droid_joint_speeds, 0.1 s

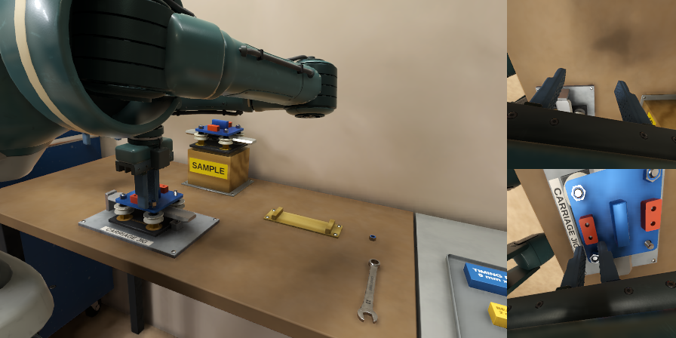R joints 81 25 -100 131 -105 85 17, 267 -49 82, 0 0 -100, 100 0 0, 19. L joints 99 53 -102 120 -88 83 -39, 387 201 152, 0 0 -100, 97 -26 0, 70. Torso joints 414. Base. Camera -208 -483 365, 87 38 -32, 41 -91 6

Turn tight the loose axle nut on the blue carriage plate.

[0.02, 0.23, -0.01, 0.04, 0.01, -0.03, -0.19, 0.84, 0.00, 0.02, 0.00, 0.00, 0.00, -0.01, -0.01, 0.36, 0.000, 0.000, 0.000, 0.00]
